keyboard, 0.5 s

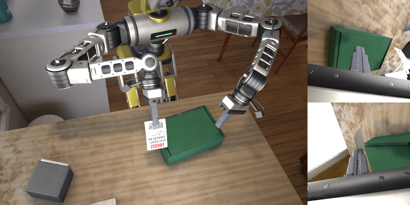R 50 758 474, 16 71 -69, -16 71 69, 0. L 297 803 498, -40 86 -32, -80 -50 -33, 0. Base. Camera 952, 5 81 59, 100 -6 0

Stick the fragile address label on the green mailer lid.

R> d111 f2 w37 q8
